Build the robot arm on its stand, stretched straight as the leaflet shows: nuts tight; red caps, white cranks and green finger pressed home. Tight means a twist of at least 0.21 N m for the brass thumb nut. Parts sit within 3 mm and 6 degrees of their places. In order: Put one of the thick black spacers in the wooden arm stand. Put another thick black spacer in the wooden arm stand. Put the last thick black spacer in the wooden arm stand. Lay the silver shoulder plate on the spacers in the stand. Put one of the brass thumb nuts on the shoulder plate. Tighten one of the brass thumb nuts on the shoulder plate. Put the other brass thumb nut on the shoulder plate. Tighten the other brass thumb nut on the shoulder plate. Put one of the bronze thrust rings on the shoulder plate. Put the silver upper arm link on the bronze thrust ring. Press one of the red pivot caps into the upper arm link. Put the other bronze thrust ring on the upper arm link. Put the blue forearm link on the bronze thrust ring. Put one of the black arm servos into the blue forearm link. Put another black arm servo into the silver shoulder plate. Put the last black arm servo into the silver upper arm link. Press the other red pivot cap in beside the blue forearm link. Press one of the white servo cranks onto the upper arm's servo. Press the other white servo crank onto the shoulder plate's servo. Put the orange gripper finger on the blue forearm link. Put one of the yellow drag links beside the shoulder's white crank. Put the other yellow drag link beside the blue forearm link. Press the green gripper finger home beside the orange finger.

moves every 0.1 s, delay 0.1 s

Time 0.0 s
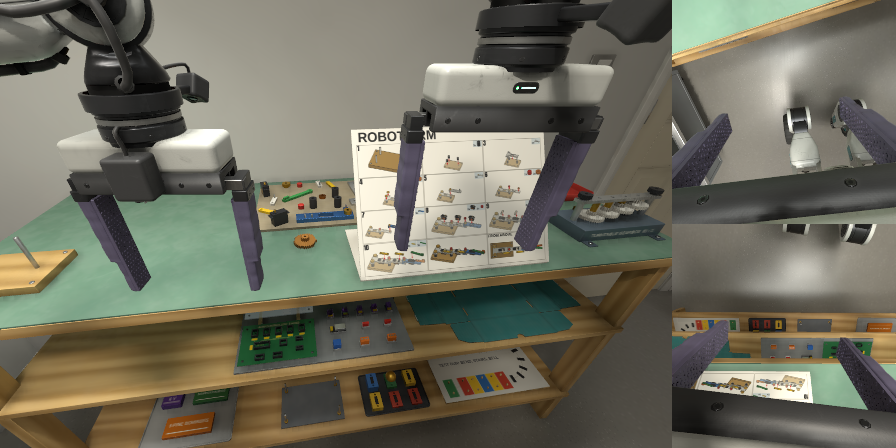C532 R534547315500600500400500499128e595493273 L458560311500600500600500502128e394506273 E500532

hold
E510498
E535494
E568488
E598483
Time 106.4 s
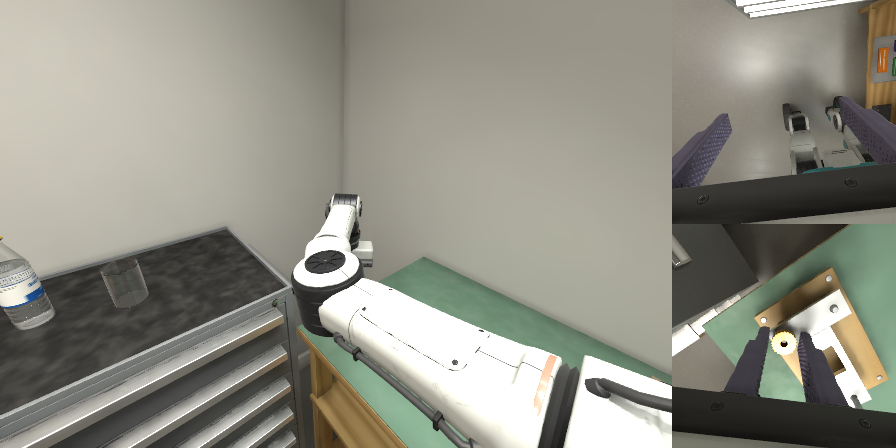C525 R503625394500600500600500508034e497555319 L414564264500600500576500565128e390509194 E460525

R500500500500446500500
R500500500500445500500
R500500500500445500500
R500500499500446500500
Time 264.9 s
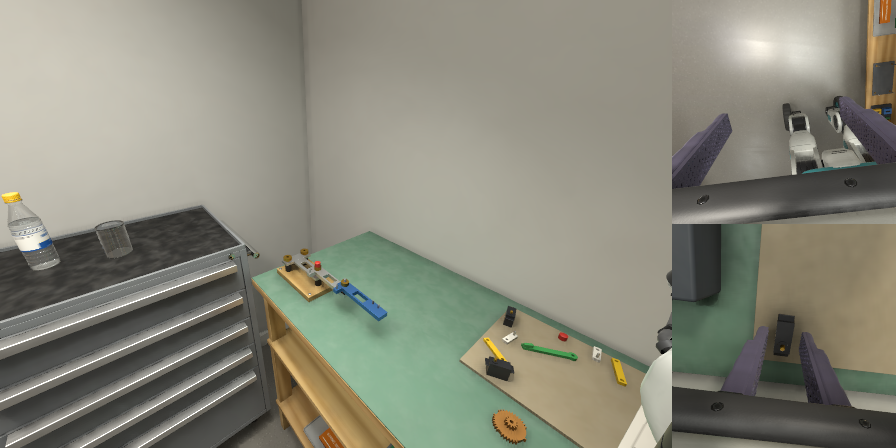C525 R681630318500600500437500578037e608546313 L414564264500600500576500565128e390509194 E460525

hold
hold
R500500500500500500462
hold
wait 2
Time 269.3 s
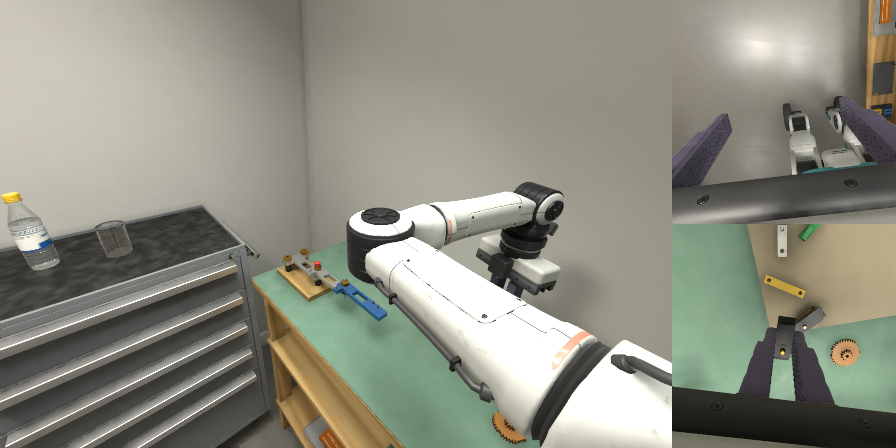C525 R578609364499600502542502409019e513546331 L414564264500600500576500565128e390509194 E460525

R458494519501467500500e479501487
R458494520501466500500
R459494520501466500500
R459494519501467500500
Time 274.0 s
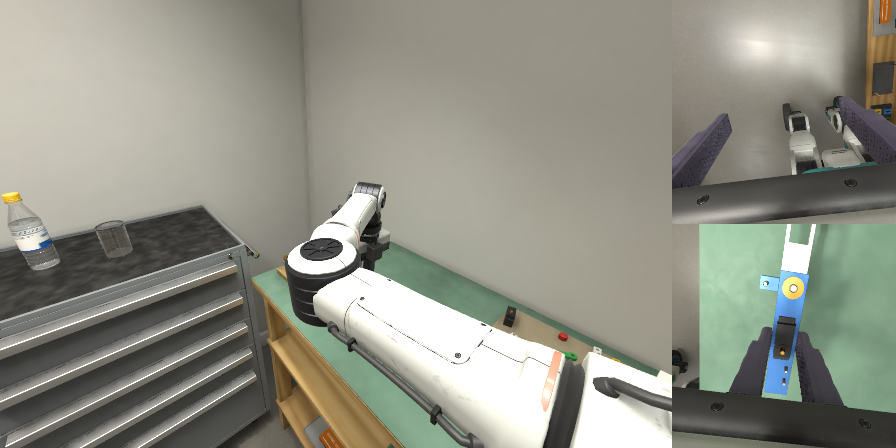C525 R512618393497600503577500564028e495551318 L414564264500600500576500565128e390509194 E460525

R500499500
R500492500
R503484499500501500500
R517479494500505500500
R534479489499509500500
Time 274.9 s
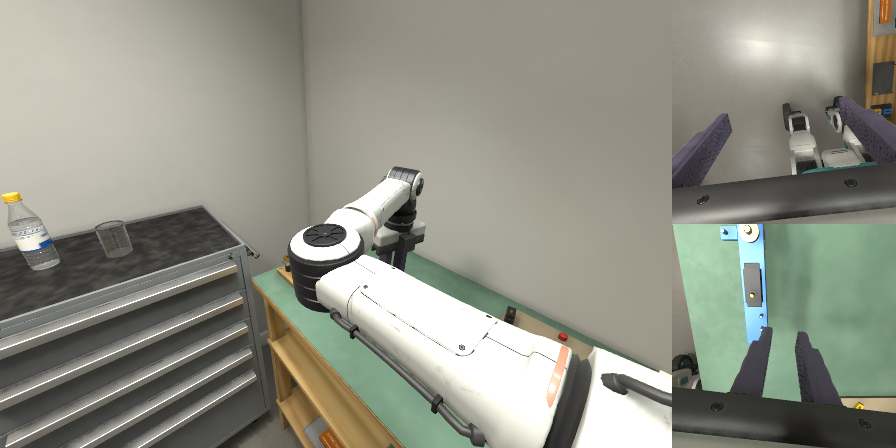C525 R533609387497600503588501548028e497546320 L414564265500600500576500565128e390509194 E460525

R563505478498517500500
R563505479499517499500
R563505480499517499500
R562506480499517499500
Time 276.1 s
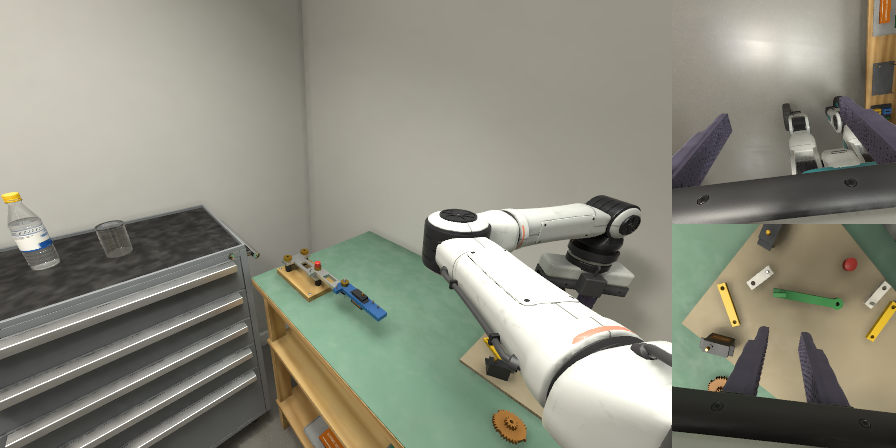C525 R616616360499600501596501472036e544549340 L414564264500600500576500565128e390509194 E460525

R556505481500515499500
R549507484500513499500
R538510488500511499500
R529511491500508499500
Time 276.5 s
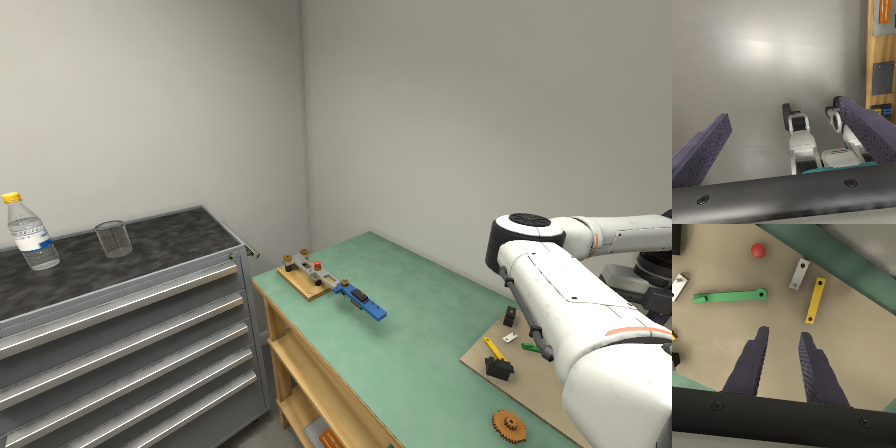C525 R640618352499600500587501451036e567550338 L414564265500600500576500565128e389509194 E460525

R517510495500504499500
R507509498500502499500
R502505500
hold
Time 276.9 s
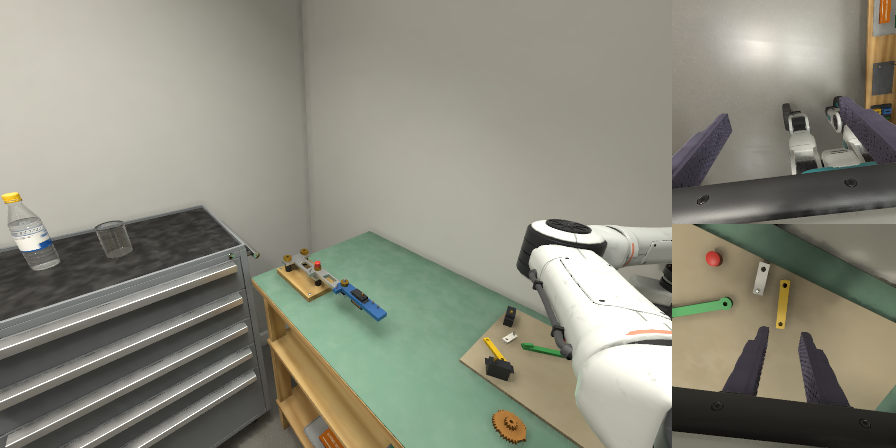C525 R649623350500600500583500444036e576551335 L414564264500600500576500565128e389509194 E460525

R500500500
hold
B501500500
B508500500
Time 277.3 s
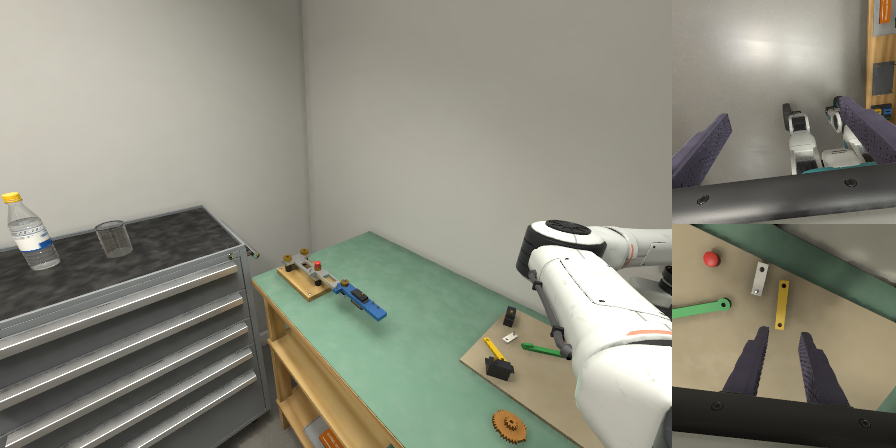C525 R649623350500600500583500444036e576552335 L414564264500600500576500565128e390509194 E460525

B520500500
B533500500
B545500500
B554500500
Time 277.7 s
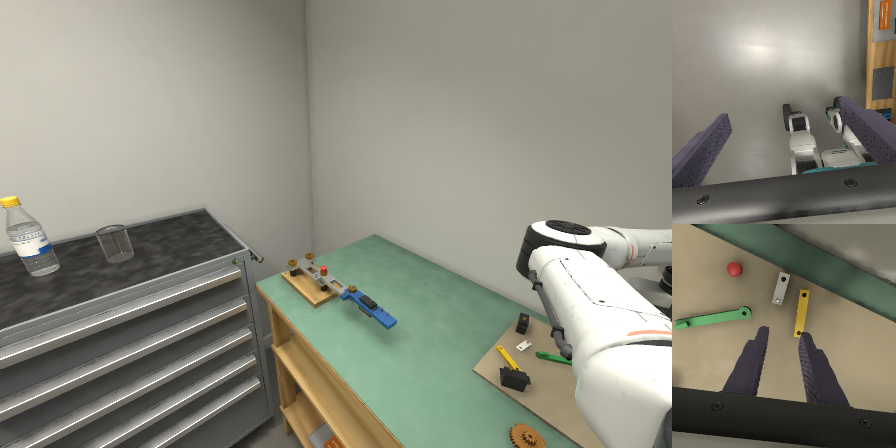C525 R649623350500600500583500444036e577552333 L414564265500600500576500565128e391509193 E460525

B559500500
B561500500
B560500500
B555500500
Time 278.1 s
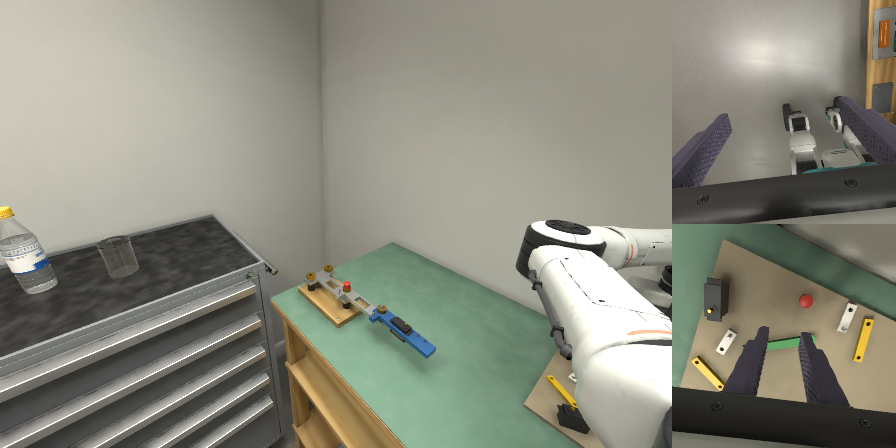C525 R649623350500600500583500444036e578551332 L414564264500600500576500565128e392509192 E460525

B547500500
B537500500
B525500500
B511500500
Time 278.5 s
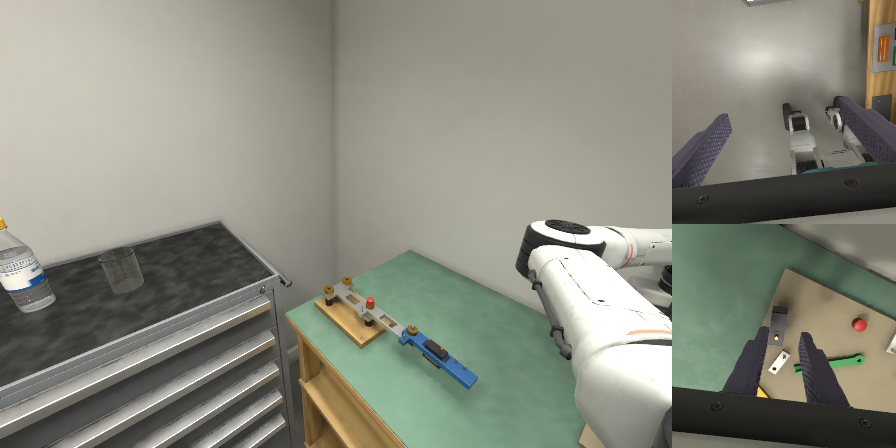C525 R649623350500600500583500444036e577551334 L414564264500600500576500565128e391509193 E460525

hold
hold
hold
hold
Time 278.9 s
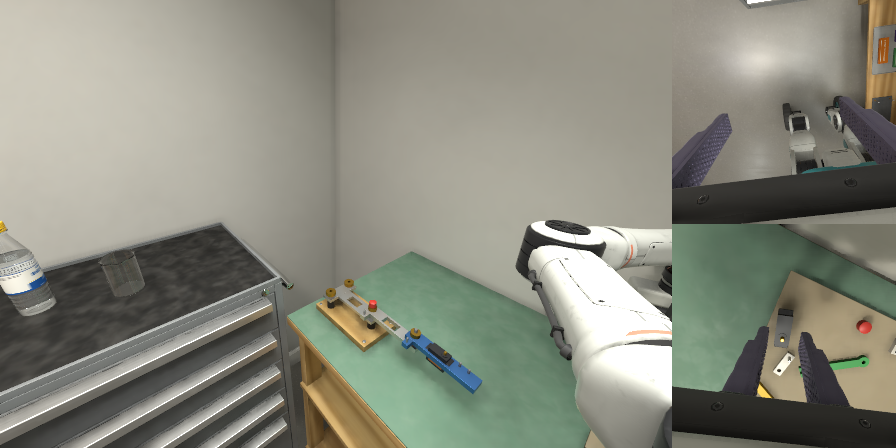C525 R649623350500600500583500444036e575552336 L414564265500600500576500565128e389509195 E460525

hold
hold
R500504500
R500509501
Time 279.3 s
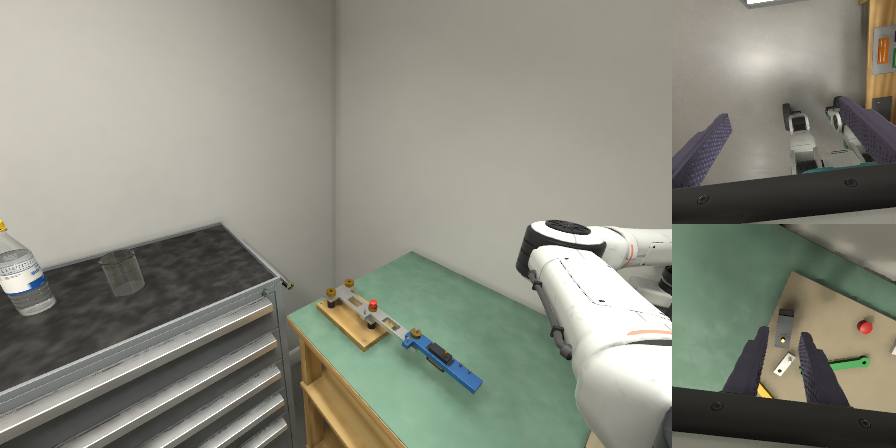C525 R649623350500600500583500444036e576552335 L414564265500600500576500565128e390509195 E460525

R501514500
R501516500
R500513500
R500508500
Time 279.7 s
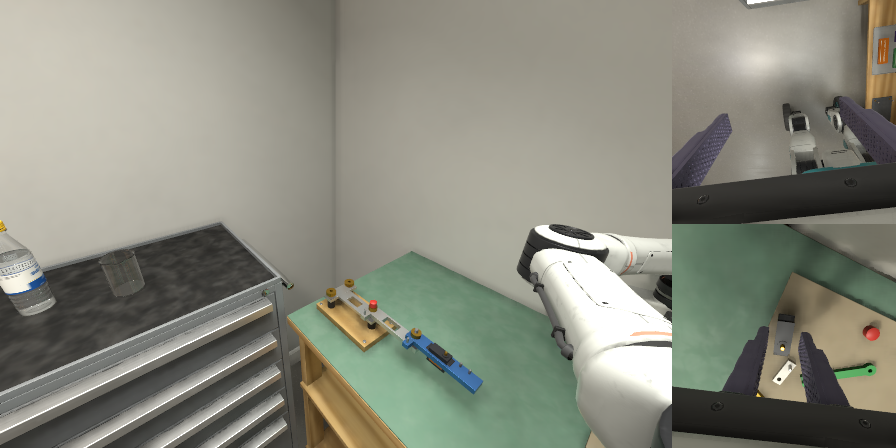C525 R649629350500600500583500444036e576553335 L414564264500600500576500565128e390509194 E460525

hold
hold
R499500500500500500464
hold
hold
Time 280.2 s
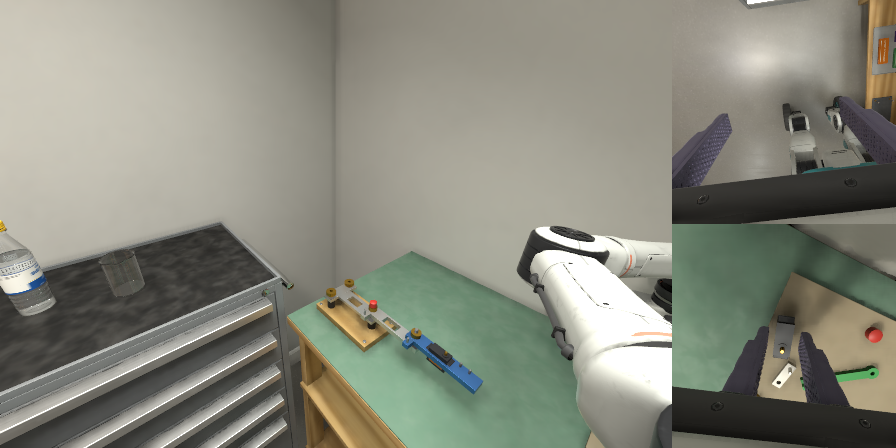C525 R649631350500600500583500444036e576554335 L414564264500600500576500565128e390509194 E460525

hold
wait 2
R500499500
R500492500
R500485500
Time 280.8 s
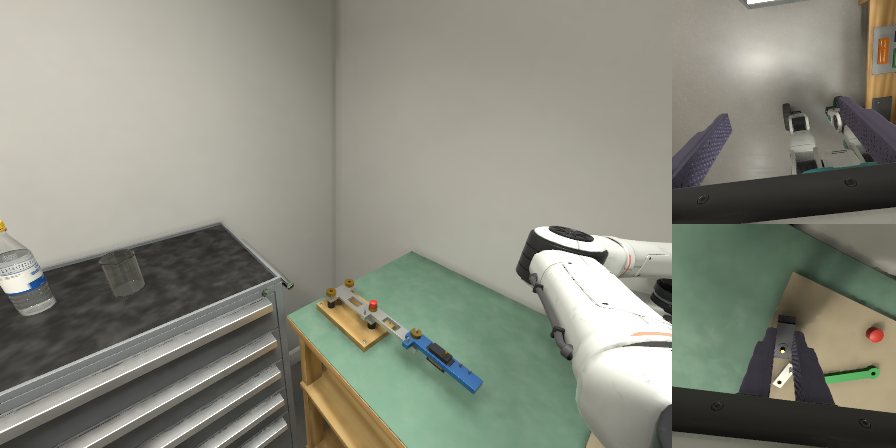C525 R649631350500600500583500444019e576554335 L414564264500600500576500565128e390509194 E460525

R500483500
R500485500
R501491500
R500497500
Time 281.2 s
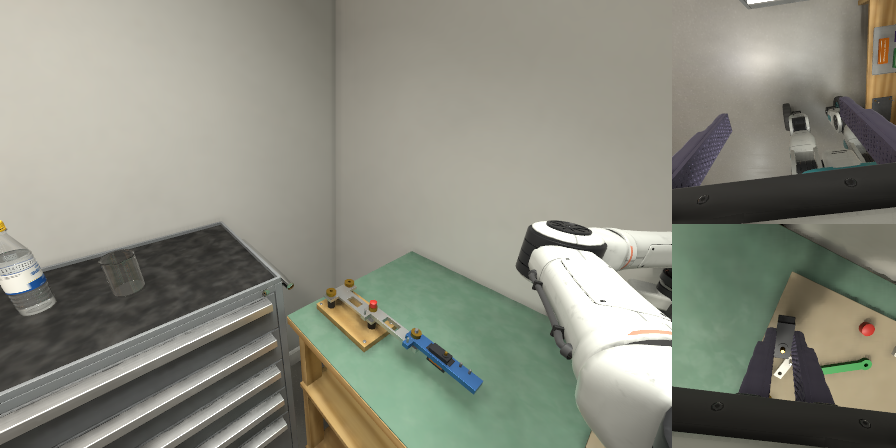C525 R649624350500600500583500444019e576551335 L414564264500600500576500565128e390509194 E460525

hold
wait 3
R501500499
hold
hold
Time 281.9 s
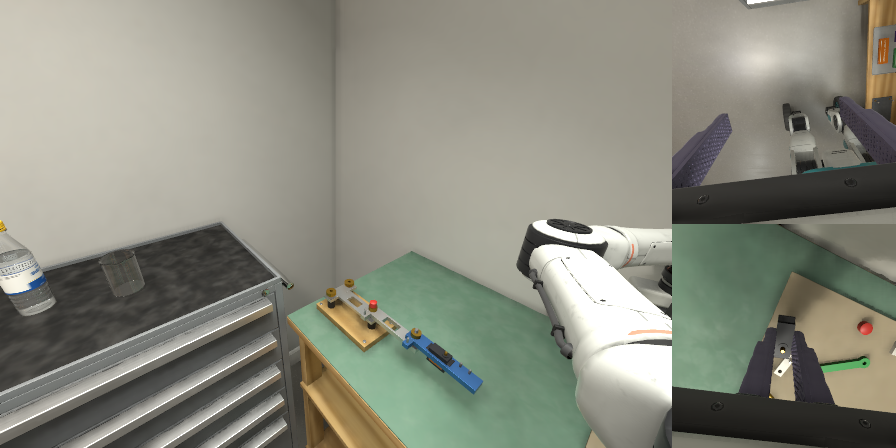C525 R649623350500600500583500444019e576551335 L414564264500600500576500565128e390509194 E460525

hold
R494499502500498500500
R485497506500496500500
R470494511500493500500
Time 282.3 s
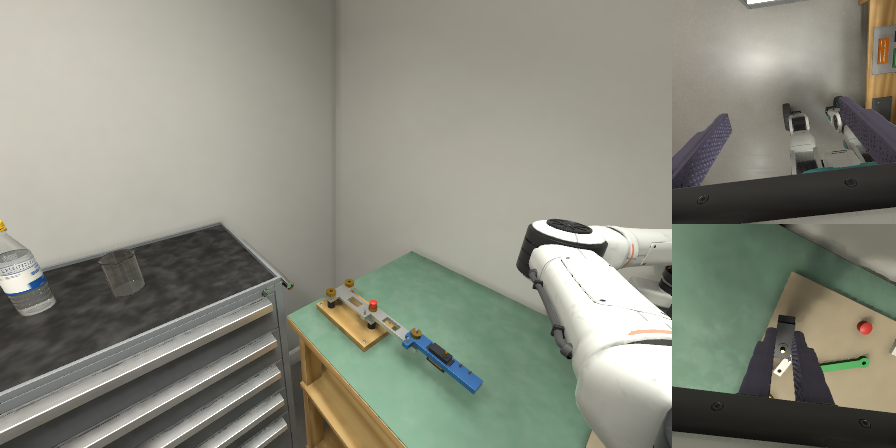C525 R649623350500600500583500445019e575551335 L414564264500600500576500565128e389509194 E460525

R457492515500489500500
R448490519499486500500
R443490520499485501500e448500506
R441490521499484501500
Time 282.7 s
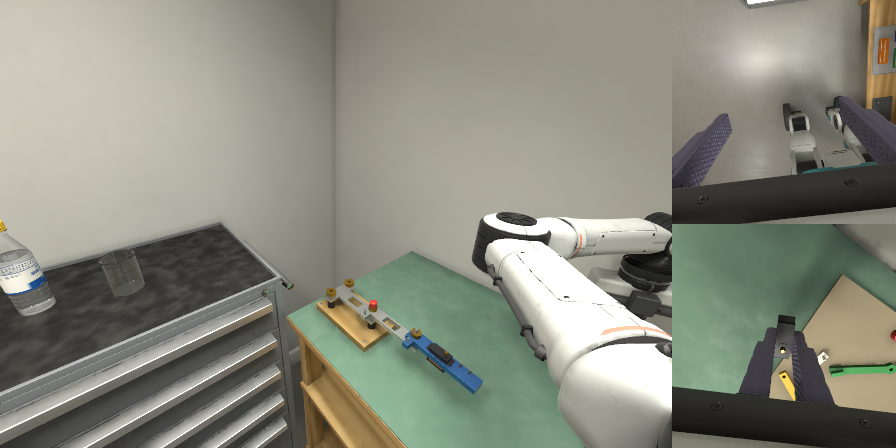C525 R631620356501600500591499458019e558550339 L414564264500600500576500565128e390509194 E460525

R442489521500484501500
R441489521500484501500
R441489521500485501500
R441490521499485500500
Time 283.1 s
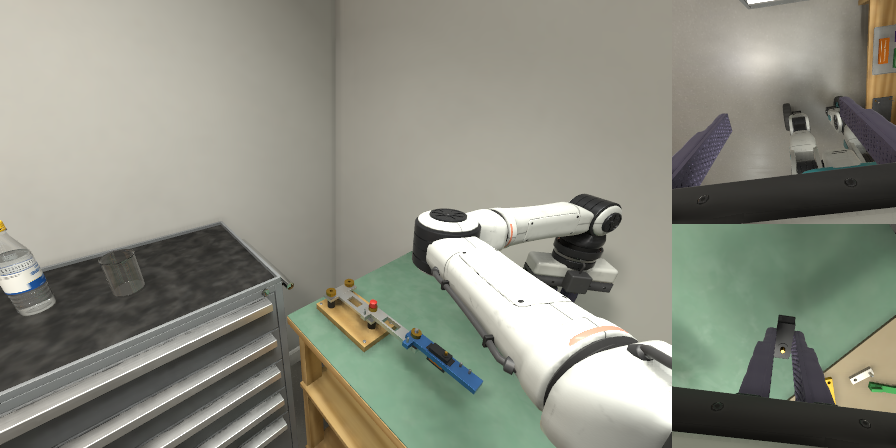C525 R605615365500600501598500482019e535549339 L414564264500600500576500565128e390509194 E460525

R442489521499484500500
R441489521500484501500
R441489521500484501500
R442489521500484500500
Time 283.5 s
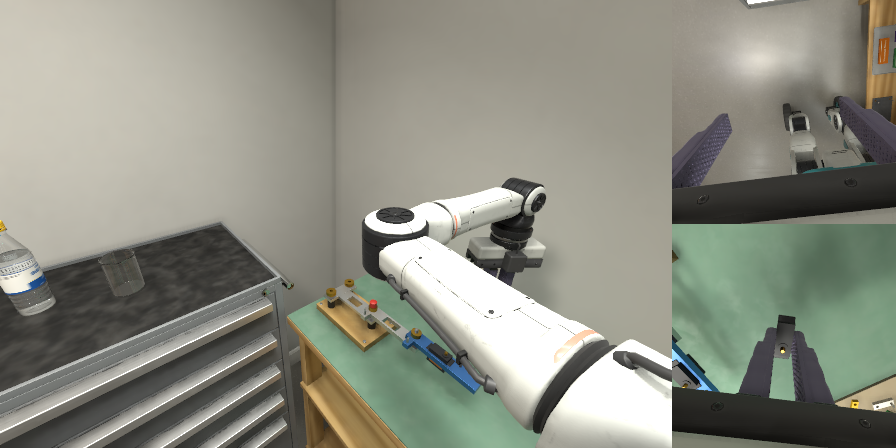C525 R579610374500600500600500506019e516546333 L414564264500600500576500565128e390509194 E460525

R441490522500485501500
R441490522500485501500
R442489521500484501500
R442489521500484501500
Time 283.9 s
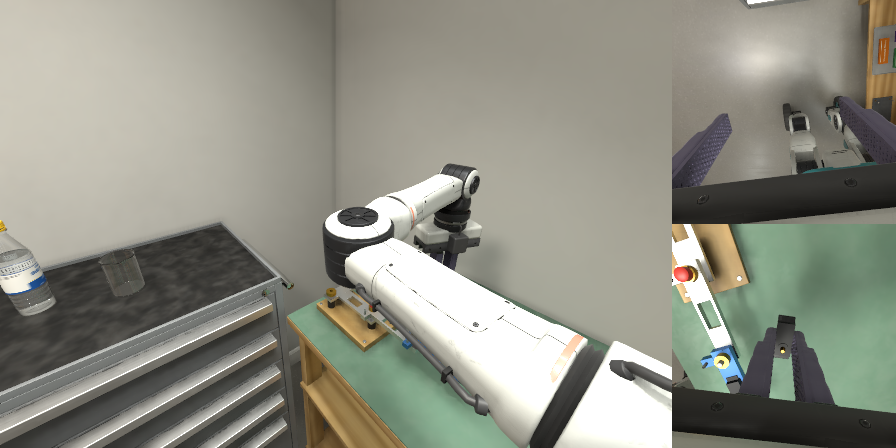C525 R553606383500600500596500529019e504544326 L414564264500600500576500565128e390509194 E460525

R441491521500484500500
R441498521501484500500
R443506521501485501500
R452515518500487501500
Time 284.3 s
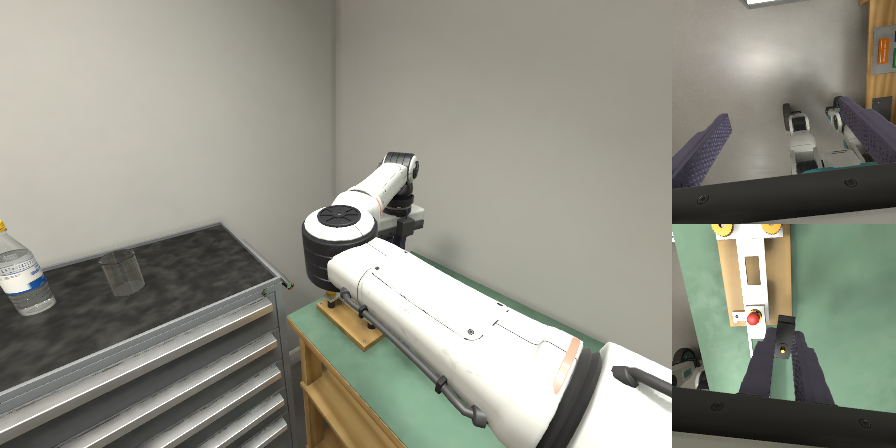C525 R527602392501600500586499552019e499542322 L414564265500600500576500565128e390509194 E460525

R464522514500490501500
R480526508
R494527503501499501500
R500521501
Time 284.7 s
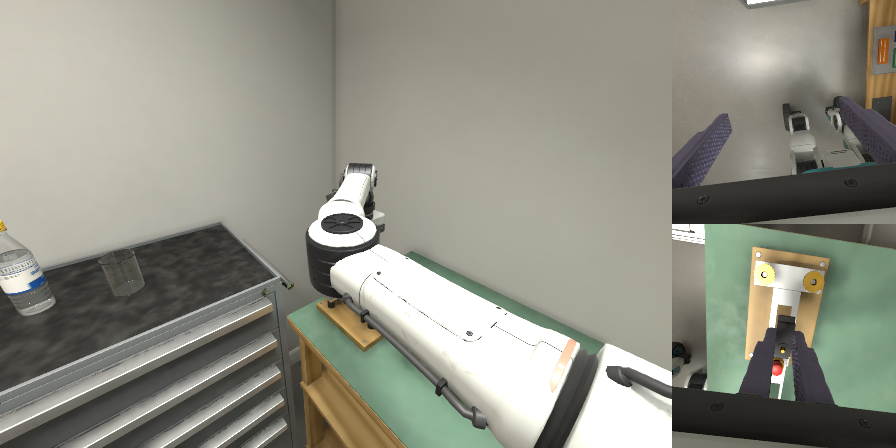C525 R511611397501600499577500564019e501545323 L414564264500600500576500565128e390509194 E460525

R501513500
hold
hold
R500500500
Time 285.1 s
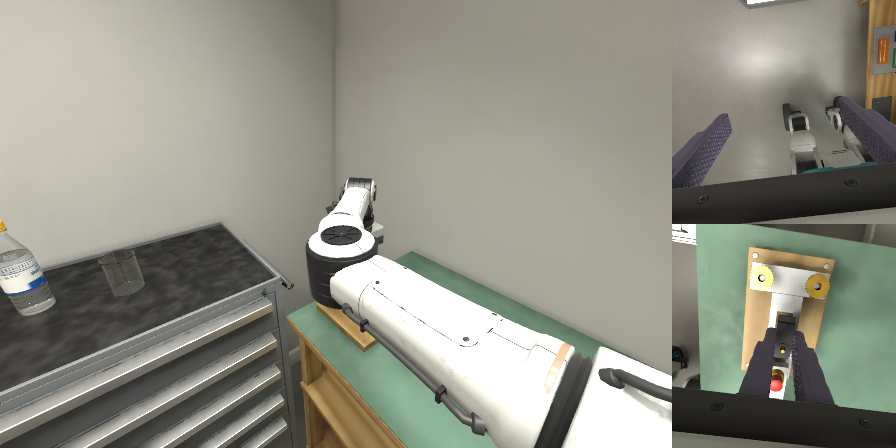C525 R511617397500600500577500564019e501549323 L414564264500600500576500565128e390509194 E460525

hold
R500501500
R499503500
R498505500
R499505500
R500505500
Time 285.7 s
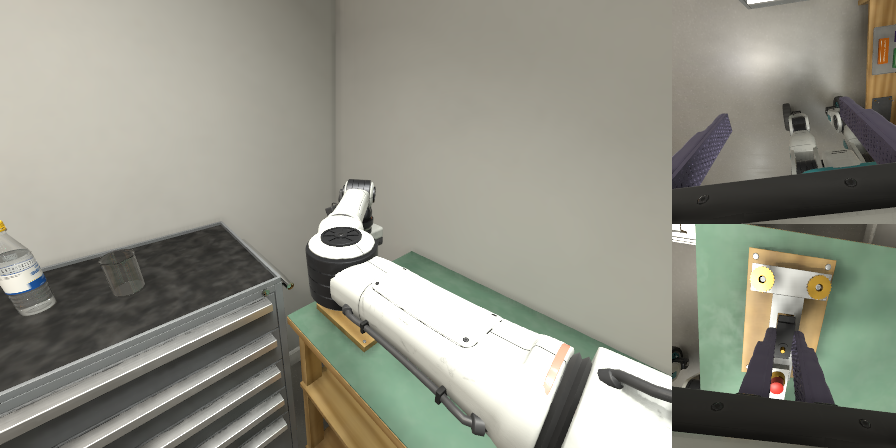C525 R510618398500600500577500564019e501549323 L414564264500600500576500565128e390509194 E460525

R500504500
R500503500
R500502500
hold
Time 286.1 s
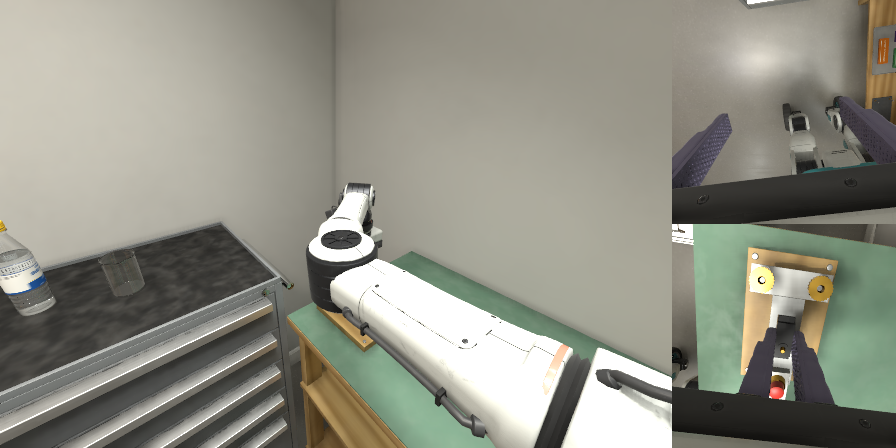C525 R510620398500600500577500564019e501550323 L414564264500600500576500565128e390509194 E460525

hold
hold
R500503500
R500507500
R500510500
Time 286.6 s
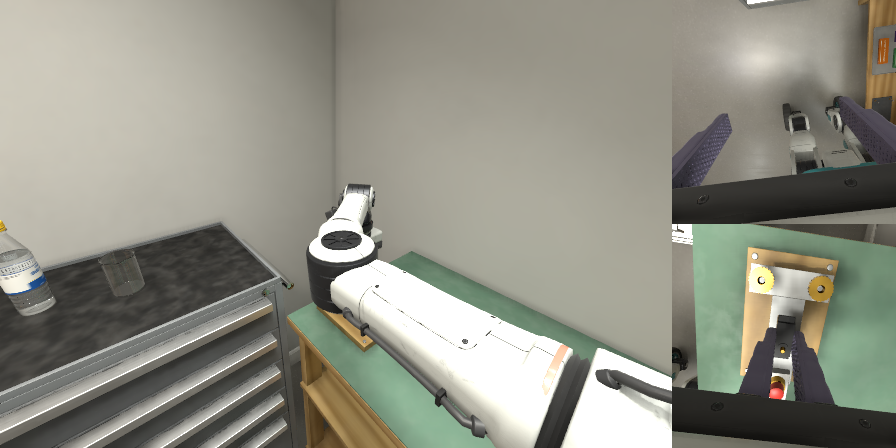C525 R510621398500600500577500564019e501551323 L414564264500600500576500565128e390509194 E460525

R500511500
R500508500
R500505500
hold
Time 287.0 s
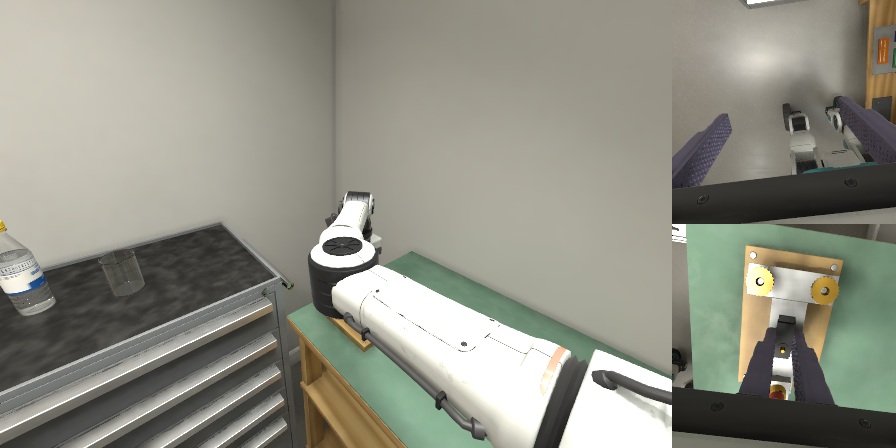C525 R510625397500600500577500564019e501553323 L414564264500600500576500565128e390509194 E460525

hold
hold
R500502500500500500510
R500502500500500500509
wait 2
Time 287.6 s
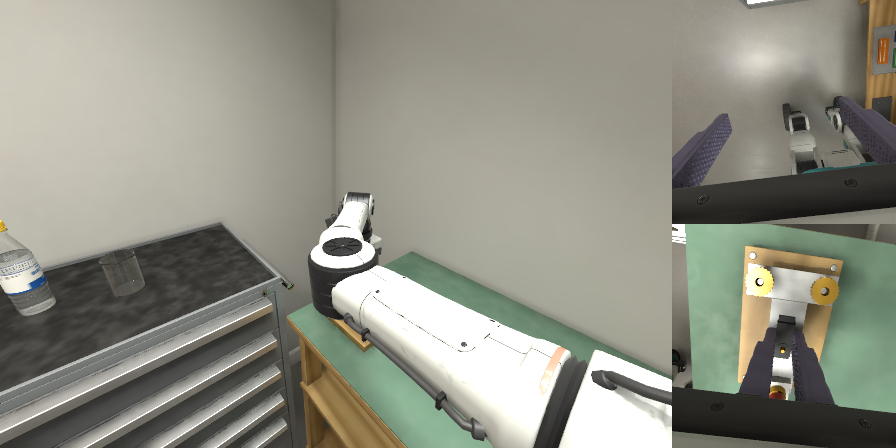C525 R510626398500600500577500564027e501553323 L414564265500600500576500565128e390509195 E460525

hold
hold
R500496500
R500489500
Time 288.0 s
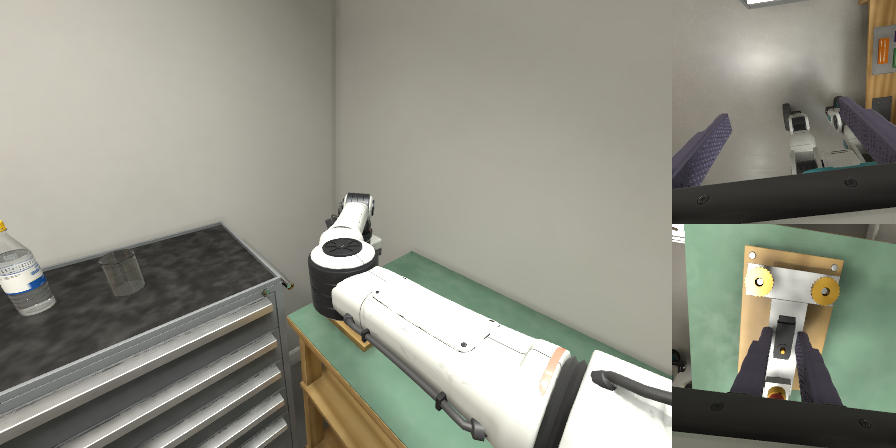C525 R510626398500600500577500564028e501553323 L414564264500600500576500565128e390509194 E460525

R505480497500503500500
R513471491500510500500
R521470484500519500500
R530475478500527500500
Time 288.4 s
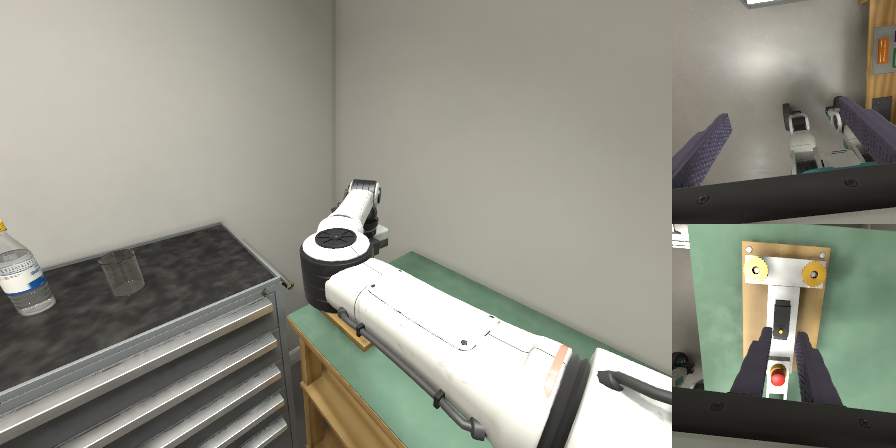C525 R514616395500600500583500555028e499549322 L414564264500600500576500565128e390509194 E460525

R536484475499531500500
R538492474499532500500e495501495
R538497474499532499508
R537501474499532499500
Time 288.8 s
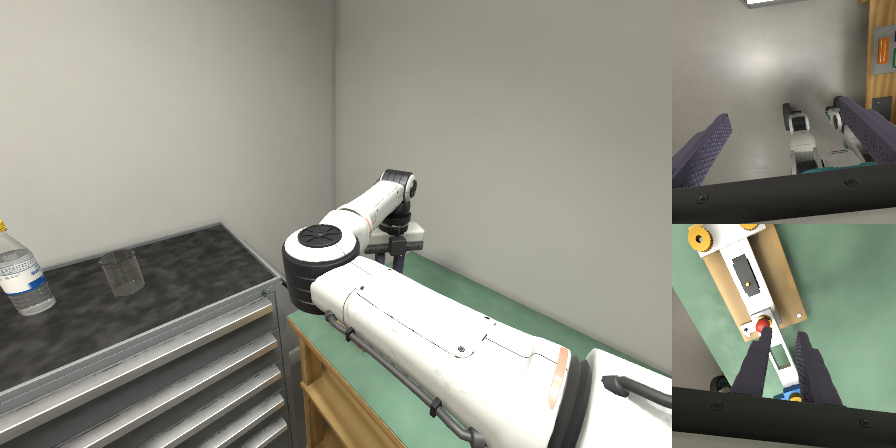C525 R530610384499600501599501511028e495546318 L414564264500600500576500565128e390509194 E460525

R538503473499532500500
R538504473499532500500
R538504474499533499500
R537505474499532499500
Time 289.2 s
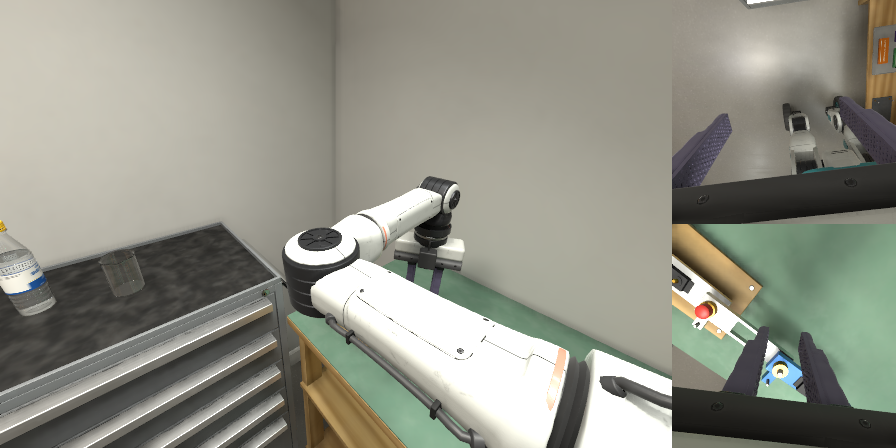C525 R546611373499600500593501463036e495547318 L414564265500600500576500565128e390509194 E460525

R537505474499532500500
R538505474500532500500
R538505474500532499500
R537505474499532499500
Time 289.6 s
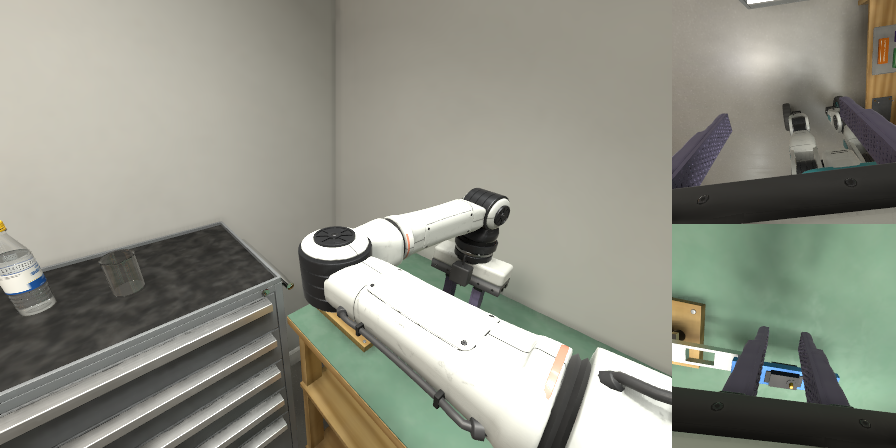C525 R563613362499600501564501423036e499548322 L414564264500600500576500565128e390509194 E460525

R537506474499532500500
R538506474499532500500
R538505474499531499500
R537505474500531499500
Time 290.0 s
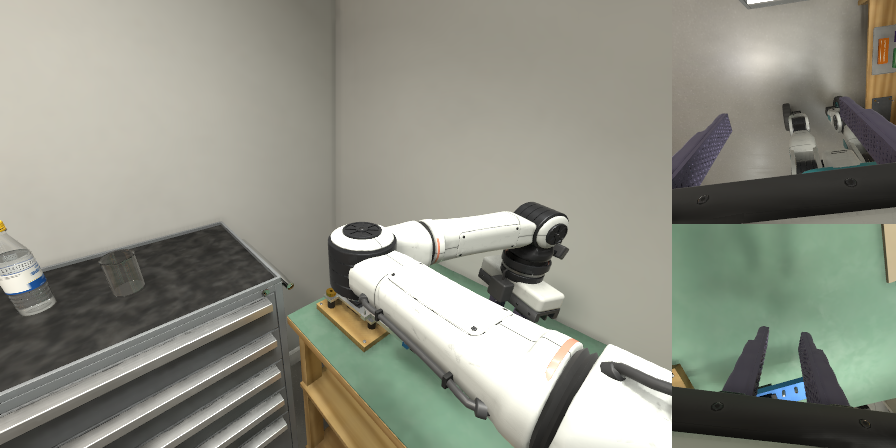C525 R580615351499600500520500402036e507549328 L414564264500600500576500565128e390509194 E460525

R534507476500530500500
R530508479500526500500
R525509483500521499500
R520510486499517499500
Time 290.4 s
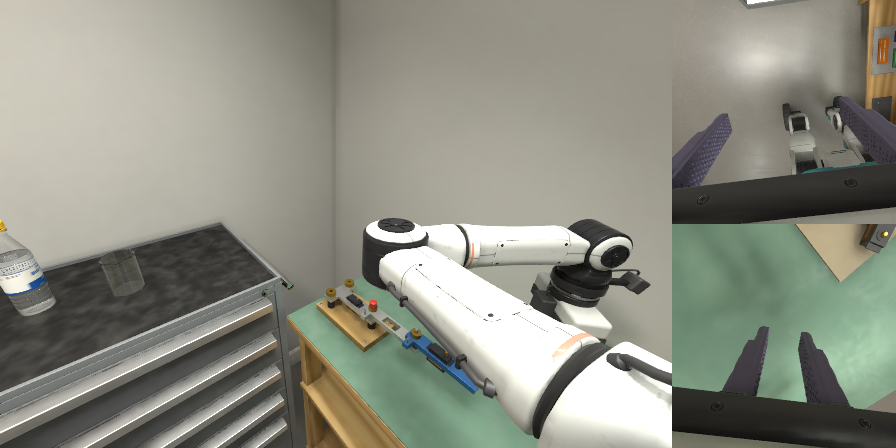C525 R594619341500600500477500403036e518551334 L414564264500600500576500565128e389509194 E460525

R514510490499512500500
R508510495500506500500
R503507498
R500503499500501500500
